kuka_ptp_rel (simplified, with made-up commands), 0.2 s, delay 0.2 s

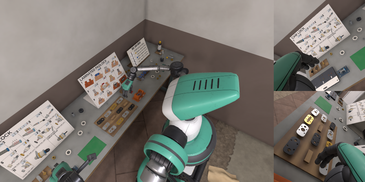R joints 81 45 -87 71 119 -63 -73, 552 -181 72, -1 2 -100, 5 100 2, 40, tips 15 19 124, 24 75 125, 7 74 125, -10 40 66, -22 39 60. L joints -1 67 63 114 81 -111 3, 328 498 381, 0 0 -100, -100 0 0, 96, tips 15 12 123, 21 -106 124, 4 -106 125, -13 -107 122, -28 -104 102. Torso joints 253. Base. Camera 11 466 1127, 36 -52 -77, -82 -57 0

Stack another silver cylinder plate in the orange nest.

R: PTP_REL {A1 4.79, A2 0.25, A3 -7.16, A4 6.03, A5 -14.83, A6 9.36, A7 28.82}
R: GRIP(40.3)
L: PTP_REL {A1 0.14, A2 0.26, A3 0.08, A4 -0.13, A5 0.18, A6 -0.10, A7 0.10}
SET_torso({t1 -1.5})
